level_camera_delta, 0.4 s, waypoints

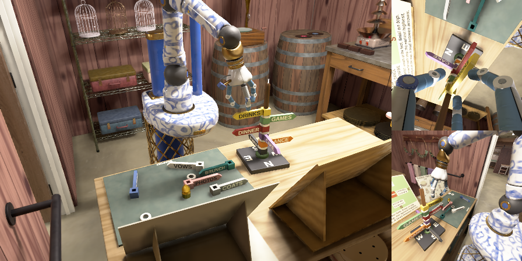R 165 454 1016, 24 97 -1, -20 6 98, 51, tips 0 -30 147, 24 16 147, -36 22 147. Base. Camera 731, -2 48 88, 100 4 0

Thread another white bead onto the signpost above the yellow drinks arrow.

R405539419499555491506t500496500i505502500m502498500 B500500500
